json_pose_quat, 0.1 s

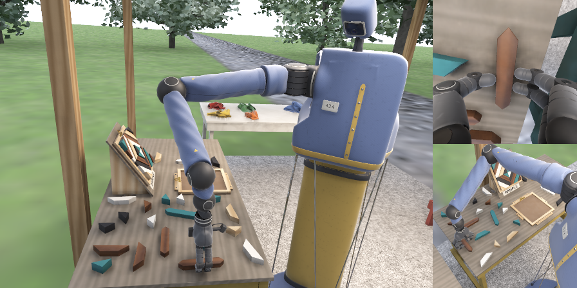R 704 -320 856, 0 0 -100, 77 64 0, 32, tips 0 -28 158, 15 26 160, -15 26 160. Base. Camera 1479 120 1659, -83 -44 -35, -49 87 6
{"arm": {"position": [0.704, -0.320, 0.856], "rotation": [0.001, -0.424, -0.906, 0.000], "gripper": 0.032, "thumb": [0.000, -0.028, 0.158], "index": [0.015, 0.026, 0.160], "middle": [-0.015, 0.026, 0.160]}, "base": [0.000, 0.000, 0.000]}

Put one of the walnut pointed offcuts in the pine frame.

{"arm": {"position": [0.703, -0.320, 0.854], "gripper": 0.022, "thumb": [0.000, -0.024, 0.158], "index": [0.015, 0.022, 0.160], "middle": [-0.015, 0.022, 0.160]}}
